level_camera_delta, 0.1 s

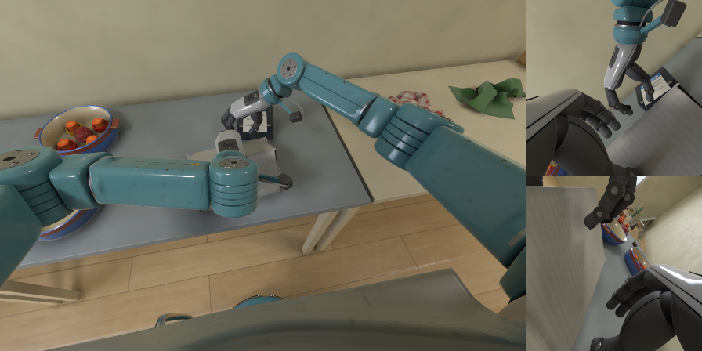R -61 462 463, -18 97 13, -98 -16 -15, 40, tips 15 19 124, 21 75 125, 4 75 125. L -69 416 318, -9 95 31, 25 32 -91, 55, tips 15 -12 125, 21 -82 126, 4 -82 125. Base. Camera 572, 0 83 55, 100 0 0

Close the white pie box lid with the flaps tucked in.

R486525493499495497499t500500500i500500500m500500500 L500501500500500500499t500499500i500499499m500500499 B500500500
